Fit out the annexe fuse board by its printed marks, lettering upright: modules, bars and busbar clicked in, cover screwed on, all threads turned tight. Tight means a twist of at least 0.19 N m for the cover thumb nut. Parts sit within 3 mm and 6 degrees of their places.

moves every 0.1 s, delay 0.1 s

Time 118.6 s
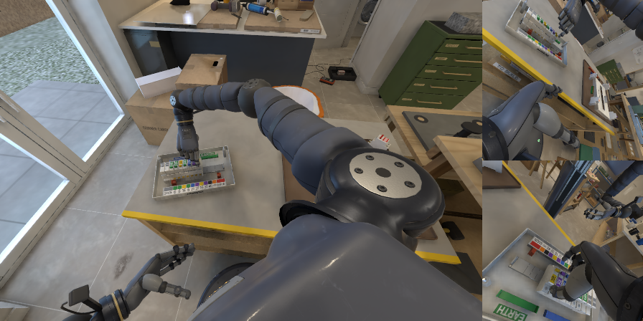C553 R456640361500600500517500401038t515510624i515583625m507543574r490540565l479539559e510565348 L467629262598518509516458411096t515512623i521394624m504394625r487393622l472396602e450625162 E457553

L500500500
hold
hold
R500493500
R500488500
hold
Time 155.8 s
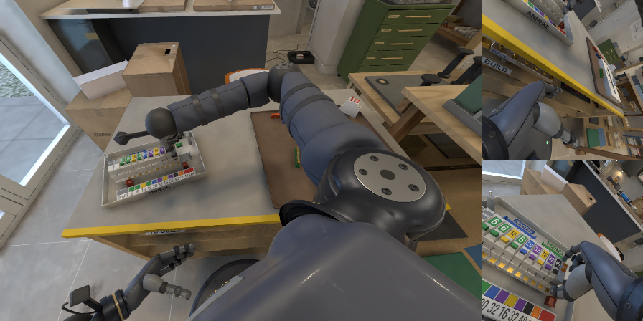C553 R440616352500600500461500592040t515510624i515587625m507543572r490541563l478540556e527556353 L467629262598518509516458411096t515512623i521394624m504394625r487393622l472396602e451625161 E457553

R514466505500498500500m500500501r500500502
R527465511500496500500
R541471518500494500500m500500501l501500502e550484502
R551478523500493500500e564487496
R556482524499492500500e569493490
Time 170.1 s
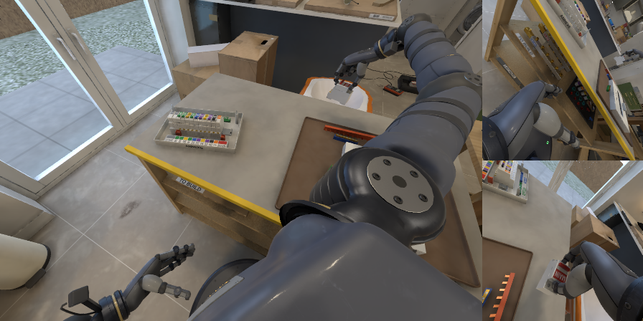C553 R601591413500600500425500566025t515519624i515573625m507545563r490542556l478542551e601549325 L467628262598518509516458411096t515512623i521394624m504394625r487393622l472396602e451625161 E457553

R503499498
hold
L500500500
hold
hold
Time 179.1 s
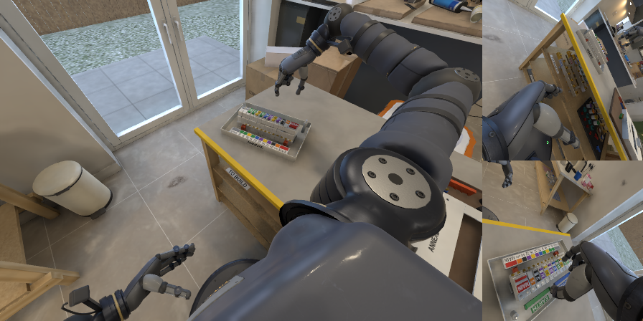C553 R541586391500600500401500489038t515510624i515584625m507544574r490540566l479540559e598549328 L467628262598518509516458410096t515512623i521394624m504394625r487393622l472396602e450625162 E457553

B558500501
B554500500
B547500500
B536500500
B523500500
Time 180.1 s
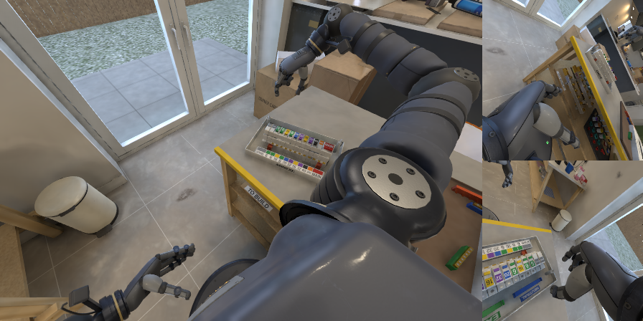C553 R541586391500600500401500489038t515510624i515584625m507544574r490540566l479540559e600549326 L467629262598518509516458410096t515512623i521394624m504394625r487393622l472396602e450625162 E457553

B500500453
L501500500 B500500445
R501499499 B500500437
B500500431
R501500500 B500500427
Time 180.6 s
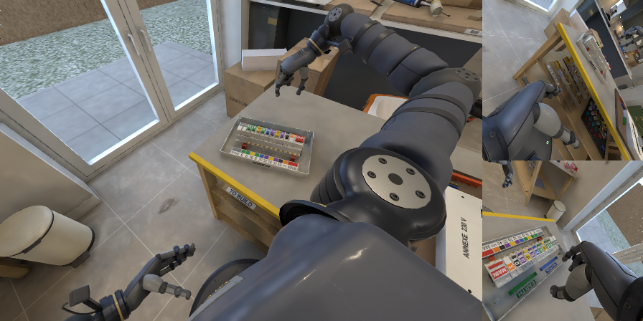C553 R542586390500600500401500489038t515510624i515584625m507544574r490540566l479540559e602549325 L467629262598518509516458411096t515512623i521394624m504394625r487393622l472396602e449625163 E457553

B500500424
B500500422
B500500422
B500500423
B500500426
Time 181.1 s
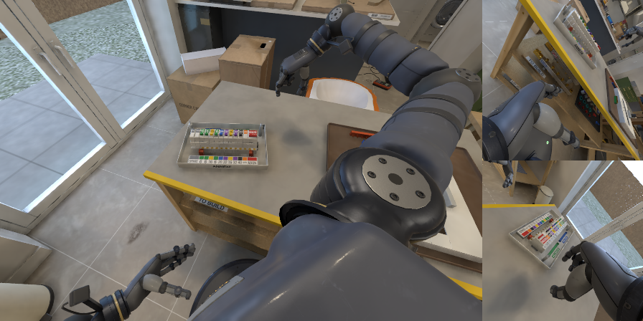C553 R542586390500600500401500489038t515510624i515584625m507544574r490540566l479540559e602549324 L467629262598518509516458411096t515512623i521394624m504394625r487393622l472396602e449625163 E457553

B500500430
B500500436
B500500443
B500500452
R498500500 B500500461
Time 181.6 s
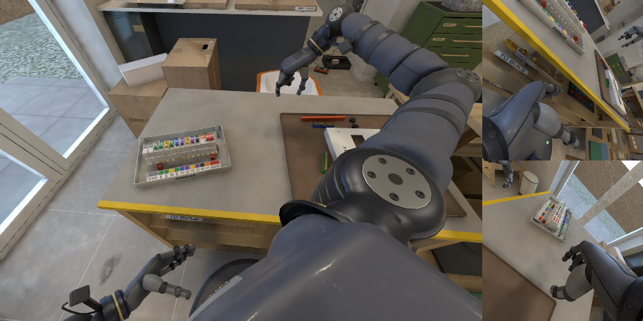C553 R542586390500600500401500489038t515510624i515584625m507544574r490540566l479540559e601549325 L467629262598518509516458411096t515512623i521394624m504394625r487393622l472396602e450625162 E457553

B500500470
B500500480
hold
R498499500
hold
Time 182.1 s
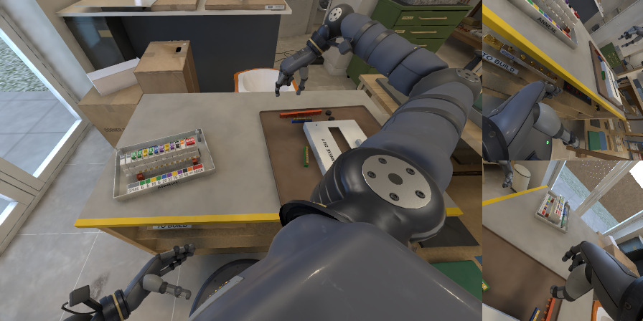C553 R542586391500600500401500489038t515510624i515584625m507544574r490540566l479540559e598549327 L467629262598518509516458411096t515512623i521394624m504394625r487393622l472396602e451625161 E457553

L499500500
hold
hold
R508499504t500498500i500502500
R518500509500501500500t500489500i500511500
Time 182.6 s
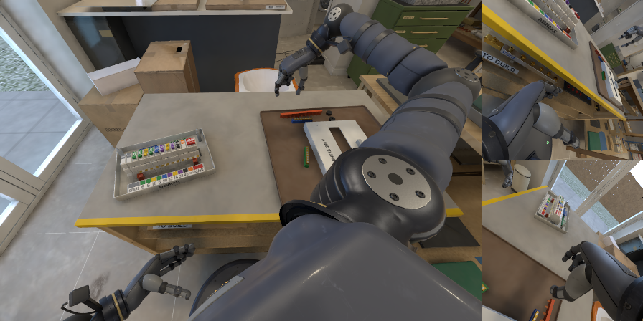C553 R541586391500600500401500489038t515510624i515584625m507544574r490540566l479540559e599549327 L467629262598518509516458411096t515512623i521394624m504394625r487393622l472396602e451625161 E457553

R525512513500502500500t500481500i500518500
R530526515500502500500i500516499
R533535517500503500500t500491499i501507499
R534539518500503500500
R531538516500502500500
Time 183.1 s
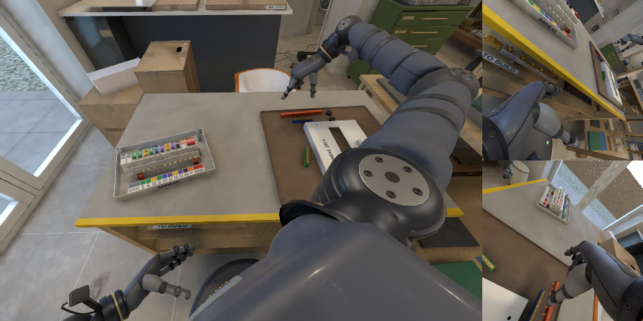C553 R557598399500600500400500493067t515491624i515601625m507544574r490540566l479540559e597549329 L467629262598518509516458411096t515512623i521394624m504394625r487393622l472396602e450625162 E457553

R526534513
R518528509500501500500i500503499
R512522506
R506512503501501499500
hold
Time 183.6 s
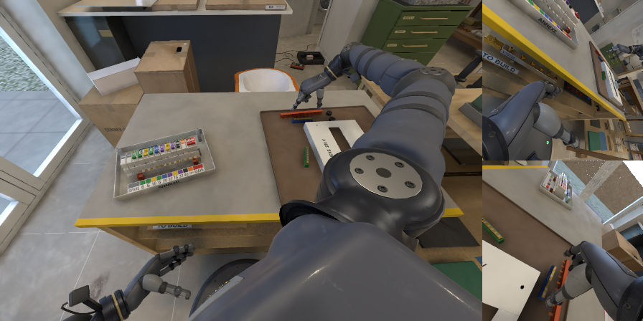C553 R568613404499600500400499495067t515490624i515601625m507544574r490540566l479540559e593551333 L467629262598518509516458411096t515512623i521394624m504394625r487393622l472396602e451625161 E457553

hold
R500499500500500500500
hold
hold
hold
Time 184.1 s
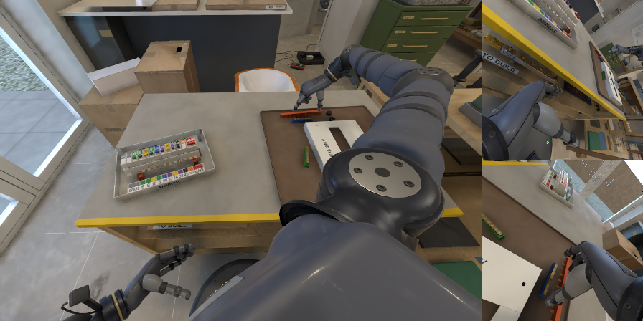C553 R569614404500600500400500496067t515490624i515601625m507544574r490540566l479540559e593551333 L467629262598518509516458411096t515512623i521394624m504394625r487393622l472396602e451625161 E457553

R500509501
R501519502
R501523502499500500500
R501522502
R500517501
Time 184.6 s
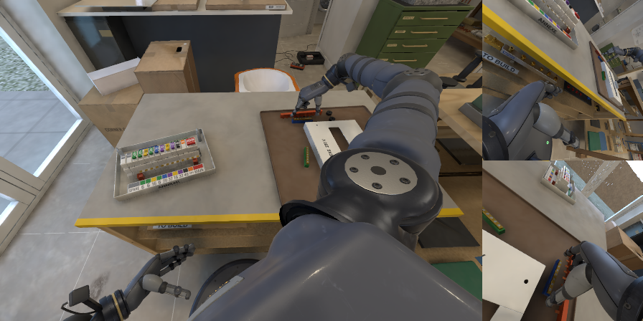C553 R569623405500600499400500496067t515490624i515601625m507544574r490540566l479540559e589554336 L467629262598518509516458411096t515512623i521394624m504394625r487393622l472396602e451625161 E457553

R500512499
R501507499
hold
R500500500
Rt500506501i500497500
Rt500507501i500496500
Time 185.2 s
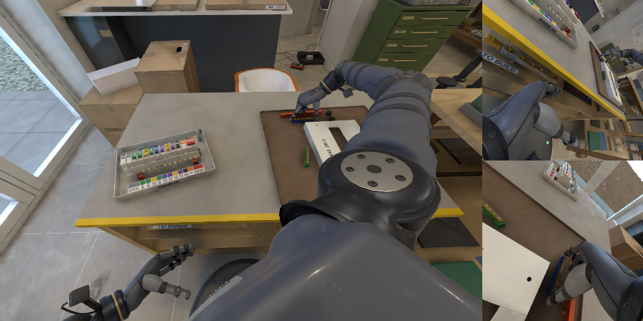C553 R569626405500600499400500496067t515490624i515601625m507544574r490540566l479540559e588555336 L467629262598518509516458411096t515512623i521394624m504394625r487393622l472396602e451625161 E457553

Rt500506500
Rt500502500i500506498
Rt500505501i500502499
Rt500507502i500499501m500500498r500500498l500500498
Ri500497501m500500497r500500497
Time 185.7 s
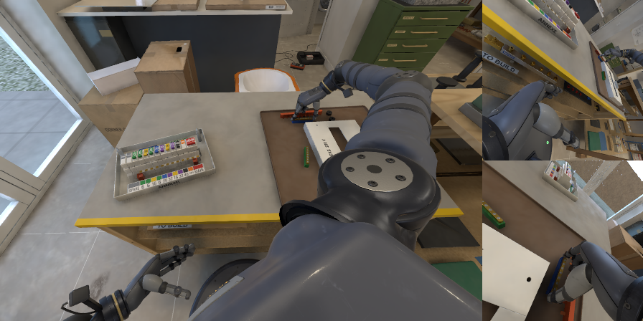C553 R569626405500600499400500496058t515497625i515596627m507544574r490540566l479540559e588555336 L467629262598518509516458411096t515512623i521394624m504394625r487393622l472396602e451625161 E457553

Rm500500497l500500497
Ri500496501m500500497r500500497
Rt500504500m500500497r500501498l501500498
Rr500501498
hold
hold
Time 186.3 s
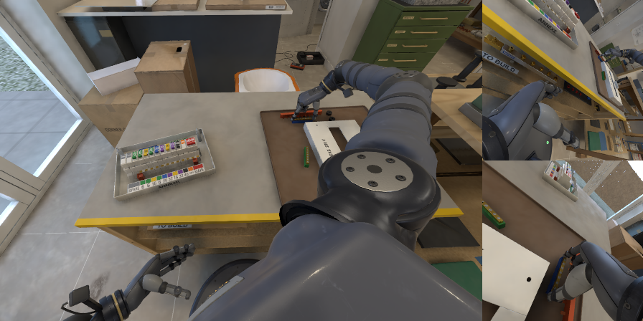C553 R569626405500600499400500496057t515498625i515596627m507544568r490541561l479540555e589555336 L467629262598518509516458411096t515512623i521394624m504394625r487393622l472396602e451625162 E457553

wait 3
R495488499
R487475497
R473471492501499500500t501505501i500496501
R459474488501497500500t501506501i500495501m500500499r500501499l500501499
R448480485500497501500t500507501i500494501m500500498r500501498
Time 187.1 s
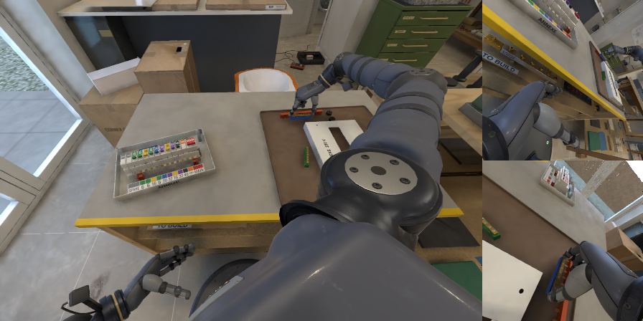C553 R560617403500600500400500495056t515499625i515595627m507544568r490541561l479540555e594551332 L467629262598518509516458411096t515512623i521394624m504394625r487393622l472396602e450625162 E457553

R442487484500497501500t500508501i500493501m500500498r500501498l500501498
R440491483500497500500t500510501i500492501m500500498r500501498
R439492483500496500500t500511501i500490501m500500498r500501498l500501498
R439492483500496501500t500512501i500489502m500501498r500501498
R439493483500497501500m500501498l500500498e483499514 Le500500501
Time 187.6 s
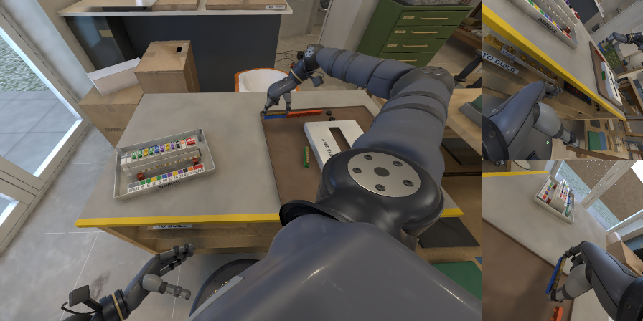C553 R528610394500600500401501488055t515499625i515594627m507544565r490543558l478541553e591551335 L467629262598518509516458411096t515512623i521394624m504394625r487393622l472396602e450625162 E457553

R439493483500497501500t500512501r500500499l500500499
R439491483500496501500m500500499
R439493482500496500500
R439493483500497500500
R439493483500497501500
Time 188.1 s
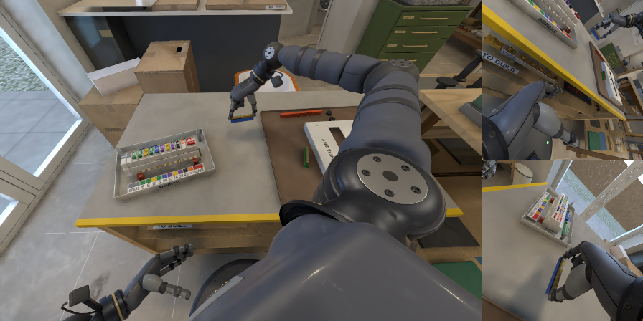C553 R494606385500600500402500481055t515500625i515594627m507545563r490543557l478542551e576551345 L467629262598518509516458411096t515512623i521394624m504394625r487393622l472396602e451625162 E457553

R439493483500497501500e461498518
R439495483500496500500e457496516
R439496483501496501500e455497514
R439499483501497501500e453499511
R439500483500497501500e450500508
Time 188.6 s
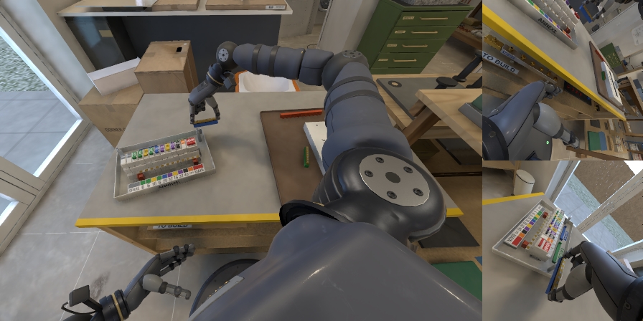C553 R460604376500600500403500475055t515500625i515594627m507545563r490543557l478542551e552550353 L467629262598518509516458411096t515512623i521394624m504394625r487393622l472396602e451625162 E457553

R439503483500497500500
R440507482500497500500
R440510483501497501500
R442513484501496501500e442507492
R448514485e448508488
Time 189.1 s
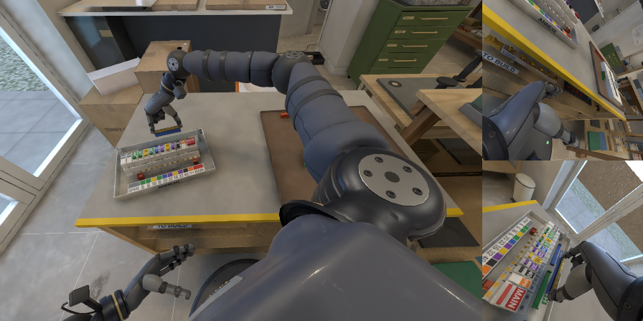C553 R427607366499600500405499469055t515500625i515594627m507545563r490543557l478542551e520553352 L467629262598518509516458411096t515512623i521394624m504394625r487393622l472396602e451625162 E457553

R456514487500498501500e456510486
R471518491500498501500e469511488
R484519496
R493512499
hold
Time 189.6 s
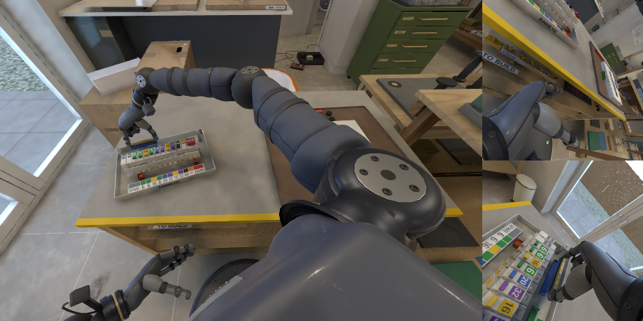C553 R409617361499600499406499466055t515500625i515594627m507545563r490543557l478542551e505558347 L467629262598518509516458411096t515512623i521394624m504394625r487393622l472396602e451625161 E457553

hold
hold
hold
R501504500502499502500
R501508500504499504500
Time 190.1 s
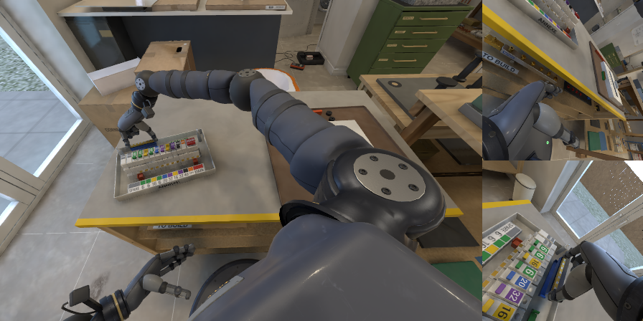C553 R409617361498600500406499466055t515500625i515594627m507545563r490543557l478542551e506559347 L467629262598518509516458411096t515512623i521394624m504394625r487393622l472396602e451625162 E457553

R502510499
R501510499501500501500
R500509500
R500508500
R500507500
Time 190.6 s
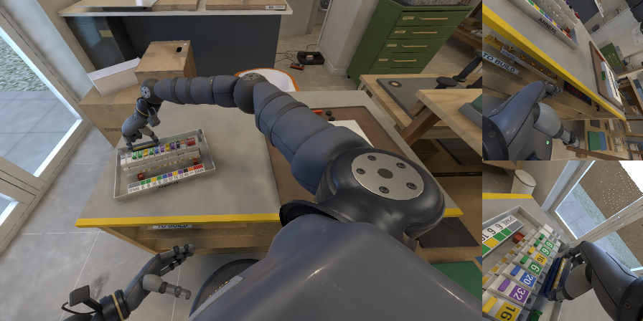C553 R409623361495600504406497465055t515500625i515594627m507545563r490543557l478542551e507562347 L467629262598518509516458411096t515512623i521394624m504394625r487393622l472396602e451625162 E457553

R500507500
R500505500
R500505500t500509501i501491501r500500499
R500503500t500503500i500497500
R500500500t500499500i500501500r500500501
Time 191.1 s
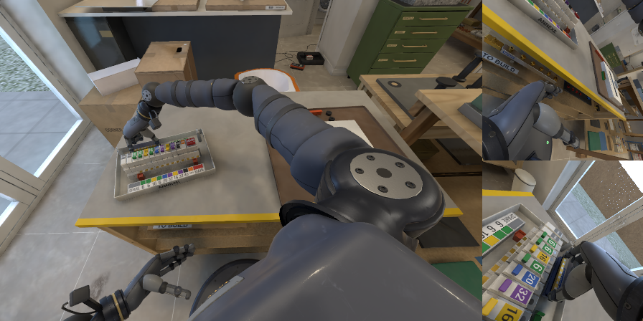C553 R409624362495600504406497465055t515499625i515594627m507545563r490543556l478542551e506563347 L467629262598518509516458410096t515512623i521394624m504394625r487393622l472396602e451625162 E457553

Rr500500501
R500499501499500500500
R500495501498500497500
R499491501497501495500
R499490501
